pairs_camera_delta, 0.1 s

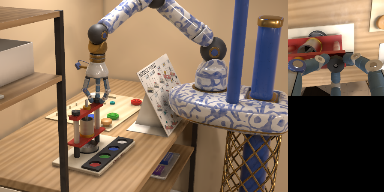R -183 9 1641, -5 95 32, 85 -12 51, 28, tips 0 -21 147, 19 12 147, -19 11 148. Base. Camera 725, 3 -95 -31

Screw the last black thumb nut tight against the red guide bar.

position x=+0 y=+1 z=+0 rotation rx=+0.0 ry=+0.1 rz=+0.1 grip=-17 thumb thumb_x=+0 thumb_y=+9 thumb_z=-5 index index_x=-12 index_y=-8 index_z=-7 middle middle_x=+14 middle_y=-8 middle_z=-8 | base forward=+0 left=+0 turn_left=+0.0
